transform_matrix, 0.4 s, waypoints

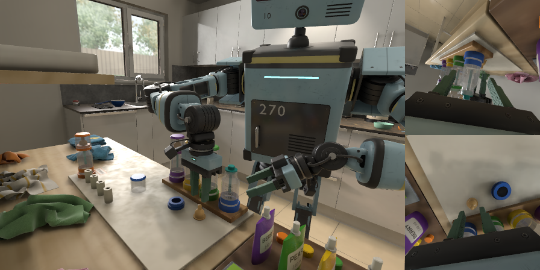R 458 -139 79, 0 0 -100, -30 -95 0, 33. L 371 -24 101, 28 -81 -51, 95 33 1, 72. Base. Camera 907 128 380, -83 -49 -25, -51 86 3
right matrix: 0.954 -0.299 -0.002 0.458 -0.299 -0.954 0.003 -0.139 -0.003 -0.003 -1.000 0.079; gripper: 0.033
left matrix: -0.163 0.945 0.284 0.371 0.483 0.327 -0.812 -0.024 -0.860 0.005 -0.510 0.101; gripper: 0.072
base: 0.000 0.000 0.000

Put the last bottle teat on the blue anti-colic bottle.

right matrix: 0.954 -0.298 0.002 0.458 -0.298 -0.954 0.004 -0.138 0.001 -0.005 -1.000 0.072
left matrix: -0.156 0.945 0.286 0.371 0.485 0.326 -0.811 -0.023 -0.860 0.012 -0.510 0.101
